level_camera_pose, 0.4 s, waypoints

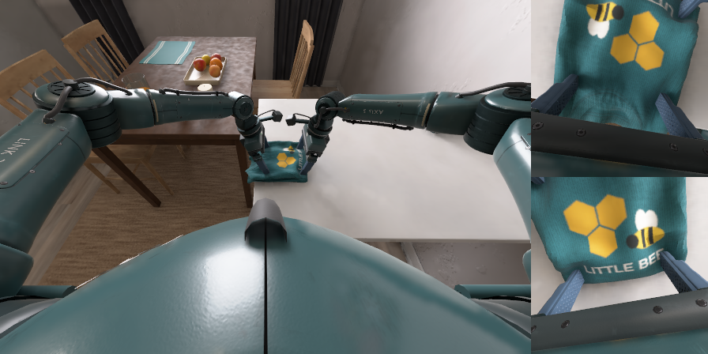R 128 482 426, -20 98 0, 1 0 100, 108. L 1 476 427, 33 94 -1, 0 0 -100, 110. Base. Head 0 54. Camera 1285, 0 81 58, 100 0 0
R532620356480598500501500600108 L500619357533594499500500400110 B500500500 E500500

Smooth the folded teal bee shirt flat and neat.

R532621356480598500501501600108 L498620357
